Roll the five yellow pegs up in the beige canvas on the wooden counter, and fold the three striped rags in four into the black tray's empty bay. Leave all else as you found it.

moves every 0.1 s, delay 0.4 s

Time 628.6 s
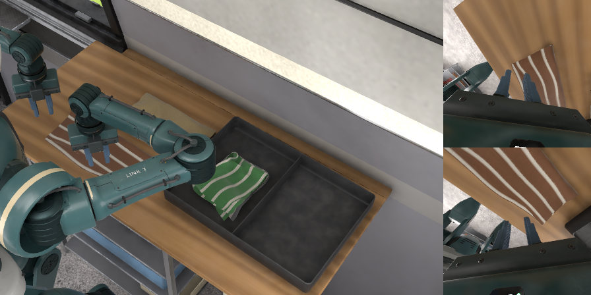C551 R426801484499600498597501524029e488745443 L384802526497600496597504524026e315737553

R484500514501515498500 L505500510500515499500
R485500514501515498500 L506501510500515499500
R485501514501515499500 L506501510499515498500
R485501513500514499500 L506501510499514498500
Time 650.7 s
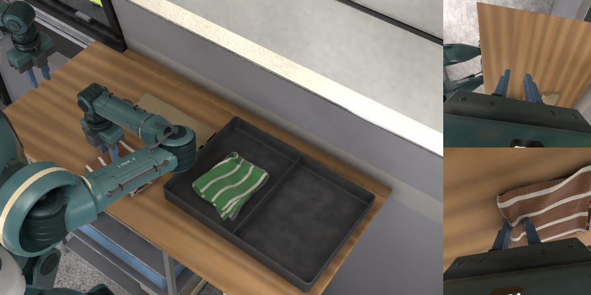C551 R428823504506600495579492439029e479754456 L382788540500600500567500574030e308732550

R503503497497500497493
R504504497497500496500
R504504497497500497494
R505504496
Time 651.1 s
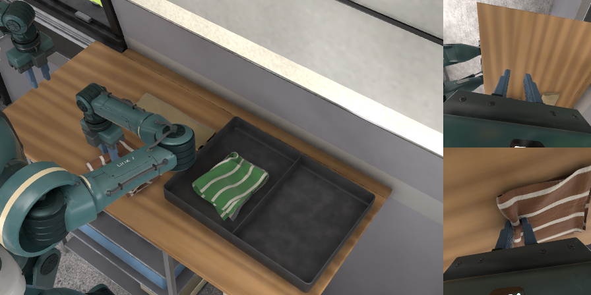C551 R429823504509599494579490440021e478754457 L382788540501600500567500574030e308732550

R504504496498500498494
R504503496
R503504497
R503504497
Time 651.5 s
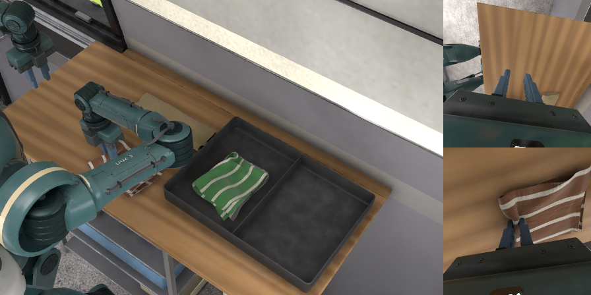C551 R429823503512599491579485440012e477753458 L382788540501600500567500574030e308732550

hold
hold
hold
R501503498
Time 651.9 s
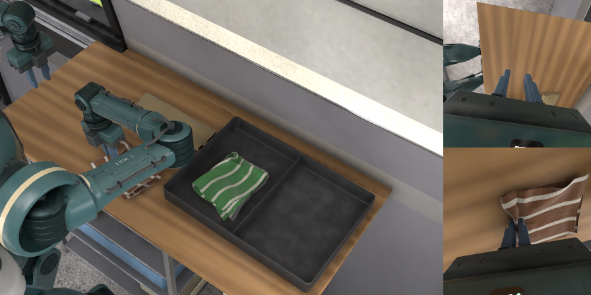C551 R431822502514599490578483440006e477753458 L382788540501600500567500574030e308732550

R501502498
hold
hold
R501503499500500500490
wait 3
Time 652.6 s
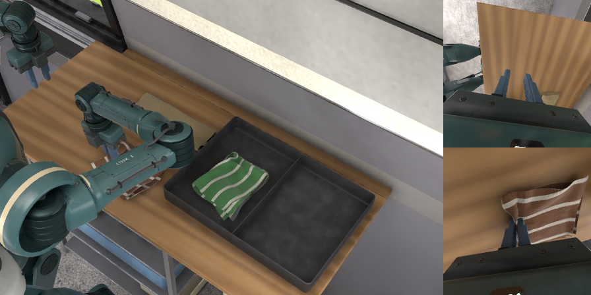C551 R431822502514599490578483440006e477753458 L382788540500600500567500574030e308732550

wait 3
R502495498500500502500
R503486497501500504500
R504480496502500504500
R505476496502499503500
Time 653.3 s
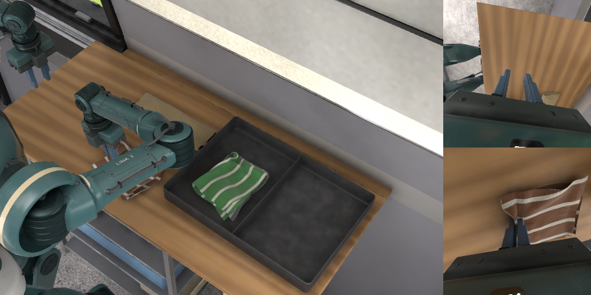C551 R431822502514599490579483440005e477753458 L382788540501600500567500574030e308732550

R508475494502498503500
R511474492501497503500
R514474490501496503500
R515474489502496503500
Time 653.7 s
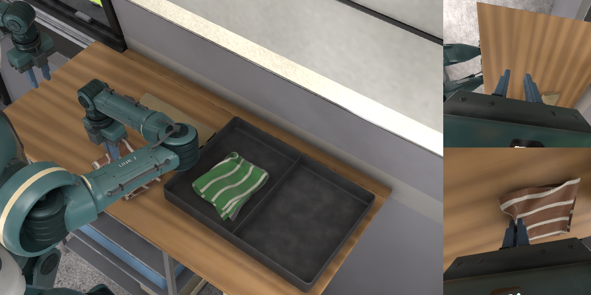C551 R432817501510599492579487440004e480751454 L382788540500600500567500574030e308732550

R515475490502496503500
R514476490501495503500
R512477492501493502500e509487481
R510479493501490502500e506487485 Le499499500
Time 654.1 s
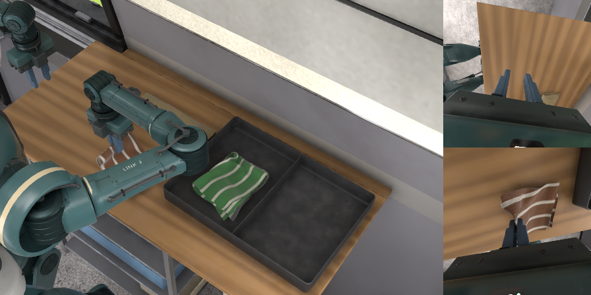C551 R436806497506600495582492444004e486746447 L382788540500600500567500574030e308732550

R509480494500489501500
R509481495500490501500
R508484496500491501500
R507485497500491501500
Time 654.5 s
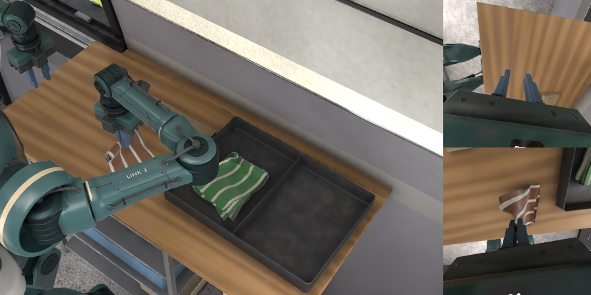C551 R443795493502600498587497450004e491741438 L382788540500600500567500574030e308732550

R506487498501492501500
R505490498501493501500
R502494498
hold
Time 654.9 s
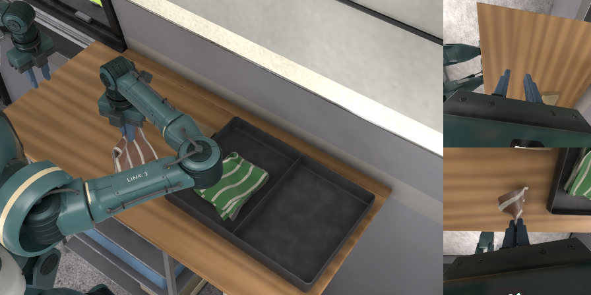C551 R446787491500600499593499464004e493737433 L382788540500600500567500574030e308732550

R500500500
hold
hold
hold
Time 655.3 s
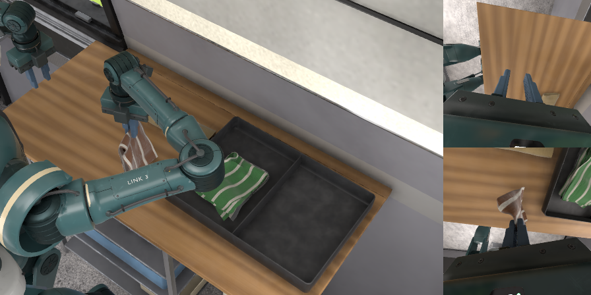C551 R448782490499600500596501473004e493736430 L382788540500600500567500574030e308732550

hold
hold
hold
hold
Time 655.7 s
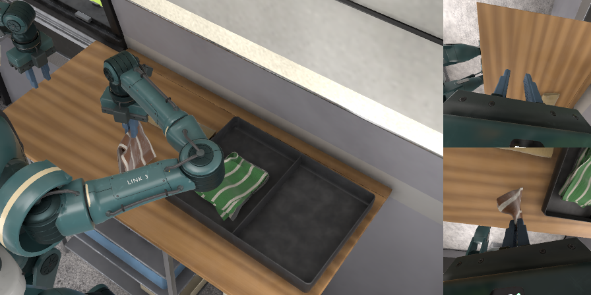C551 R448782490499600500596500473004e493735430 L382788540500600500567500574030e308732550

hold
hold
R503494499500495499500
R506489498501491499500
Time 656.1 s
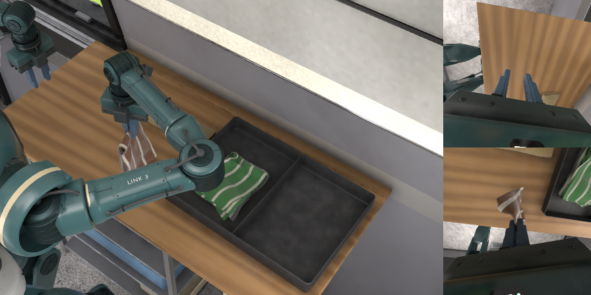C551 R448782490499600500596500473004e493735430 L382788540500600500567500574030e308732550

R509486497502489498500
R510486497502488498500
R511486497502488498500
R513487497502487497500
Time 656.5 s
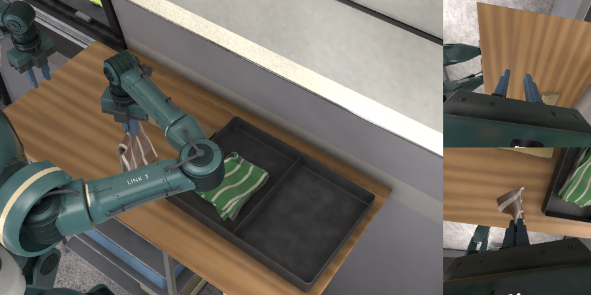C551 R449781490500600500597500476004e493735430 L382788540500600500567500574030e308732550

R515488496502486497500
R517489496502486497500
R518492496502486497500
R519495496502485496500
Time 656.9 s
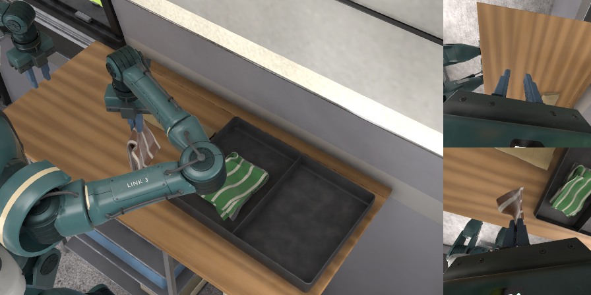C551 R452776488502600502600498491004e494733426 L382788540500600500567500574030e308732550

R521497496502485495500
R523498495502485494500
R526498495503485494500
R528498496503485494500
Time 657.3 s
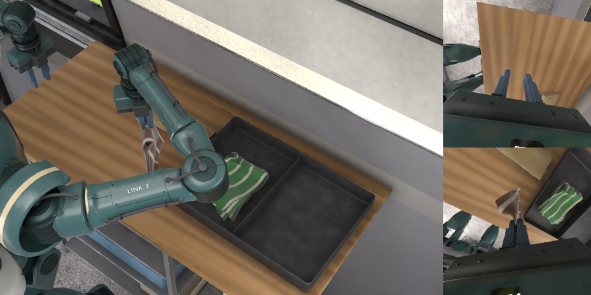C551 R460771487506600507599493514004e495732420 L382788540500600500567500574030e308732550

R529499496503485493500
R530499497503485493500
R531498498503486494500
R532499499503486494500e499501480
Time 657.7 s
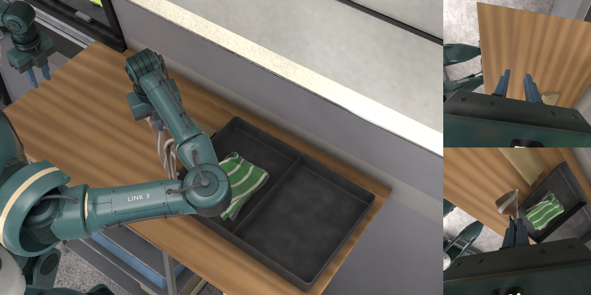C551 R470769485512599513592484536004e496734413 L382788540500600500567500574030e308732550

R533501500503487493500
R535502501504488492500
R537504503504489491500
R538507505504489491500
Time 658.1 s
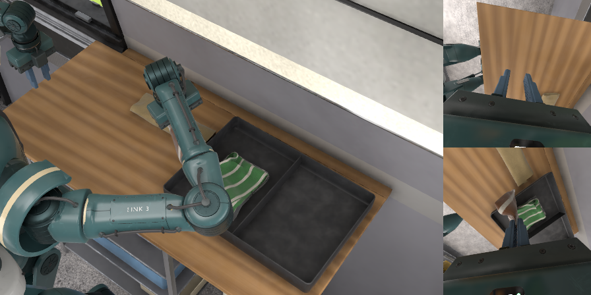C551 R483769483517596520580474554004e497736403 L382788540501600500567500574030e308732550

R535509509504491492500
R530510512504493493500
R524513515504496494500
R519514516504498496500
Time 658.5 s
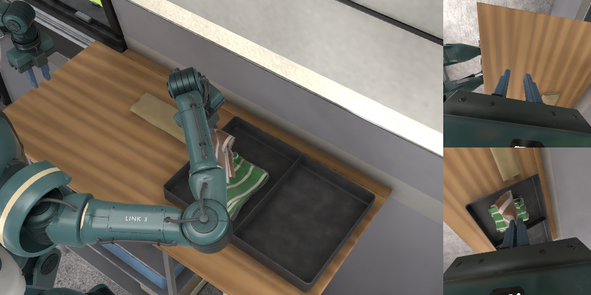C551 R496769483522593528567465565004e496737396 L382788540501600500567500574030e308732550

R511509511
R503503504501500499500
hold
hold
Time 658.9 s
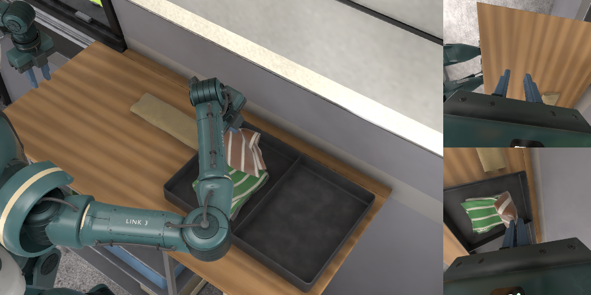C551 R512774489529588537554453570004e496740395 L382788540500600500567500574030e308732550

hold
hold
hold
hold
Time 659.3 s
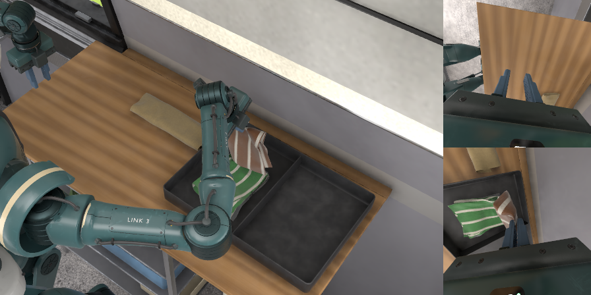C551 R515777492531587539552450569004e496742396 L382788540500600500567500574030e308732550

hold
hold
hold
hold
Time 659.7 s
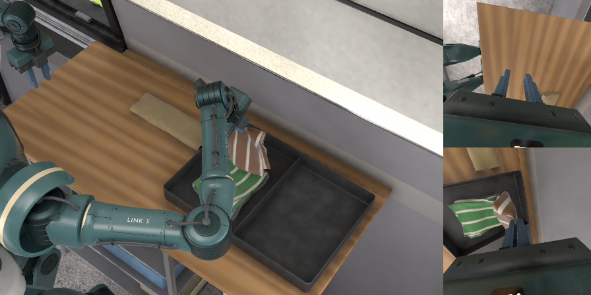C551 R515777492531587539553450569004e496741396 L382788540500600500567500574030e308732550

R506500507
R511501515
R511503517
R509504515e501499515
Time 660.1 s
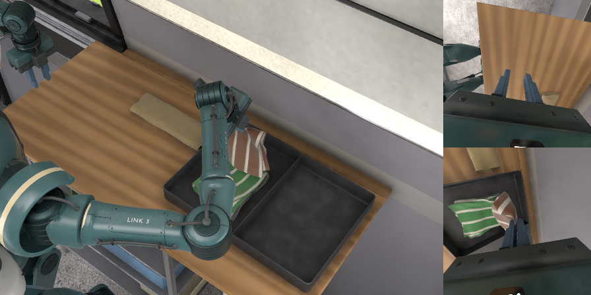C551 R515777492531587539553450569004e496741396 L382788540500600500567500574030e308732550

R507506511e500497509
R505509506e501501506
R502514502499500501500e501506503
R499518498498500502500e501505501
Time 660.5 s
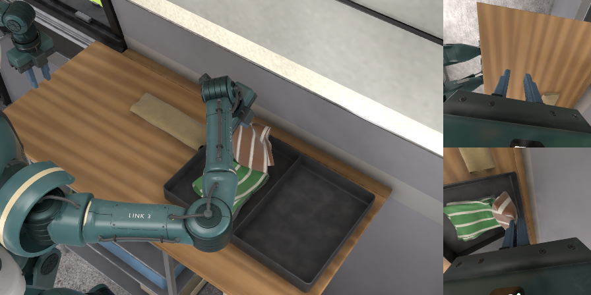C551 R518777496530587539553451569004e497742401 L382788540500600500567500574030e308732550

R494519492497500502500
R490516487497500502500
R488516484496500503500
R488518485495500504500
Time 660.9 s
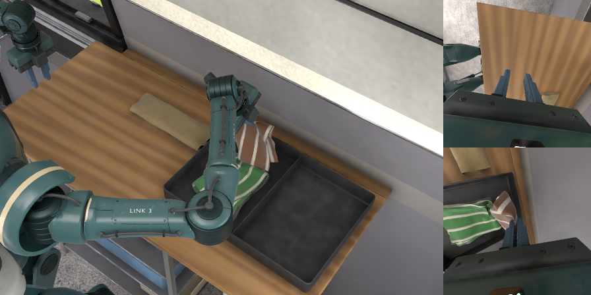C551 R520781500530587538553451569004e497742404 L382788540501600500567499574030e308731550

R489518486494500504500
R489518486494499504500
R489517485494499504500
R490517486494500505500
